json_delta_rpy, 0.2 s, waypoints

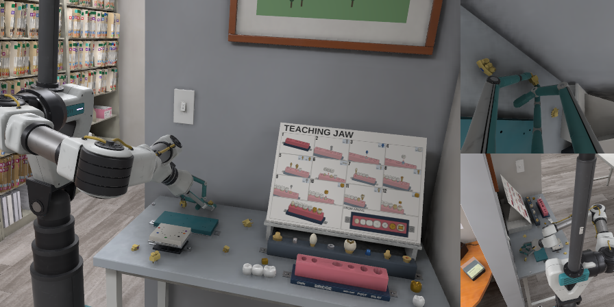R 458 215 34, 41 69 -59, 88 -12 46, 39, tips 0 -22 201, -34 -20 146, -13 8 199. Camera 881 -980 579, -28 92 -28, 95 31 6

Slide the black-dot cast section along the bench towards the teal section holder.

{"arm": {"position": {"x": 11.8, "y": -11.4, "z": -5.7}, "rotation": {"roll": 4.0, "pitch": -0.7, "yaw": -6.0}, "thumb": {"thumb_x": 0.0, "thumb_y": 0.0, "thumb_z": -0.1}, "index": {"index_x": 0.1, "index_y": 0.0, "index_z": 1.2}, "middle": {"middle_x": -0.9, "middle_y": -1.5, "middle_z": 1.2}}}
